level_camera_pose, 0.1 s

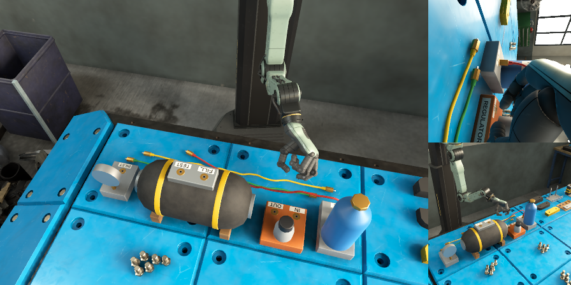R 217 917 552, -43 65 -63, 77 -10 -63, 12, tips 22 34 129, 23 78 130, 8 53 90, -14 48 79. Base. Camera 1790, -2 80 60, 100 3 0
R554729388457565437577490437012t500500500i500500500m500500500r500500500 B500500500

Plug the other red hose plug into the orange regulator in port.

R541730395448570451564493423012t500499500m500500499
